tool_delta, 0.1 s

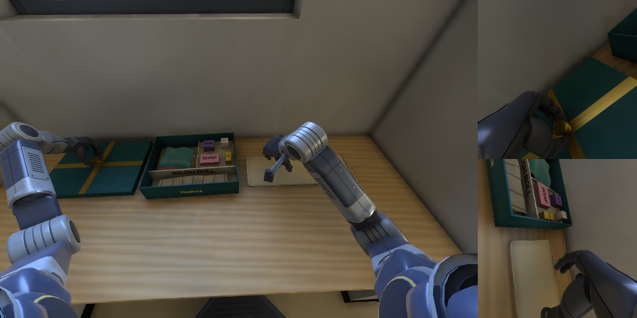R 140 467 407, 38 90 20, -62 9 78, 70, tips 15 5 124, 24 89 125, 7 90 125, -10 40 66, -21 39 60. L -559 520 466, 0 100 0, 0 0 -100, 27, tips 15 -24 125, 24 -66 126, 6 -66 126, -10 -40 66, -21 -39 60. Base. Camera 1415, 0 74 67, 100 0 0

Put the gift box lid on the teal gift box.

R500500500500500500501t500500500m500500500r500500500l500500500 L500500500500500500484t500489498i500506499m500504498r500500499l500500499 B500500500
